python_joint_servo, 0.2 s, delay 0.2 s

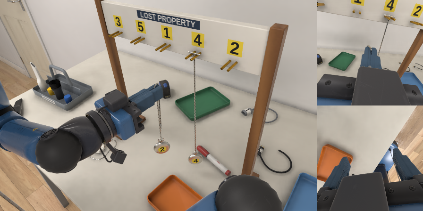R joints -29 24 85 0 -109 29, 513 24 132, 0 0 -100, 0 -100 0, 94. L joints -31 -30 138 -86 -77 72, 377 292 333, 70 72 1, 72 -70 0, 1. Torso joints 788. Base. Camera 447 -126 638, -12 77 -63, 99 8 -10
right.servo_j([-0.505, 0.422, 1.480, 0.000, -1.902, 0.505])
right.gripper.move(0.094)
left.servo_j([-0.539, -0.521, 2.406, -1.505, -1.349, 1.250])
left.gripper.move(0.001)
torso.move(0.788)
base.move(0.000, 0.000, 0.000)

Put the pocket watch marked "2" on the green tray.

right.servo_j([-0.505, 0.423, 1.478, 0.000, -1.902, 0.505])
left.servo_j([-0.080, -0.503, 2.353, -1.411, -1.016, 1.251])
left.gripper.move(0.000)
